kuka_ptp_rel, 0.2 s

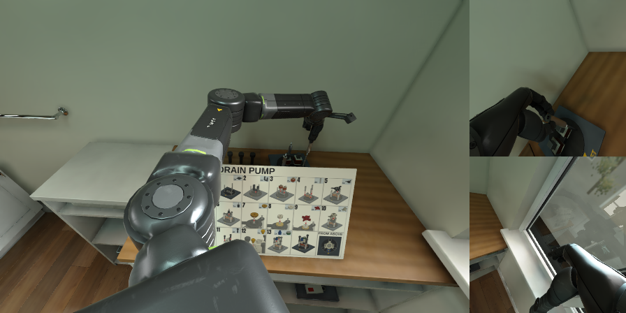R joints 107 49 -65 108 -100 103 -125, 442 -211 1308, 0 0 -100, 100 0 0, 96, tips 15 -12 123, 21 106 124, 4 106 125, -13 107 122, -28 104 102. L joints 88 60 -94 70 58 -61 58, 589 518 1033, 1 3 -100, -80 -60 -3, 6, tips 16 -35 124, 24 -59 125, 6 -55 125, -10 -43 56, -22 -42 51. Torso joints 385. Base. Head 65 41. Camera 28 78 1486, 32 69 -65, 91 -42 0

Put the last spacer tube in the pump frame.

L: PTP_REL {A1 -0.48, A2 0.03, A3 -0.03, A4 -0.10, A5 -0.18, A6 0.48, A7 0.20}
L: GRIP(0.0)
